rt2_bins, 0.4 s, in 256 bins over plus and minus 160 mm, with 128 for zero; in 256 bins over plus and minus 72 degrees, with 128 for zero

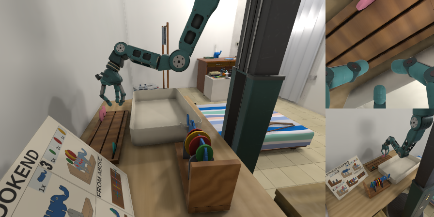R 518 27 131, -3 6 -100, -80 -60 -1, 38, tips 0 -27 152, 24 14 152, -24 14 152. Base. Camera 230 681 404, 8 -90 -42, -100 -7 -2

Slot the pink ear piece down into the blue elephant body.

0 189 99 118 124 127 93 189 128 128 128 128 128 128 128 128 128 128 128 128
